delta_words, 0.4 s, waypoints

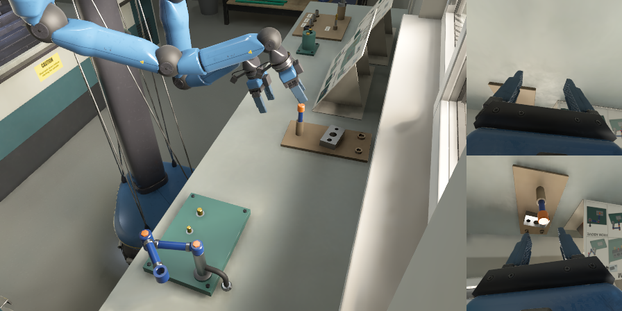R 184 699 1056, 48 87 -1, 1 0 100, 54. L 79 828 1198, 32 94 -14, 39 0 92, 82. Base. Camera 886, -4 67 74, 100 6 0

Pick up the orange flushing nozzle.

R down 14 away 1 tipaway 0 B500500500
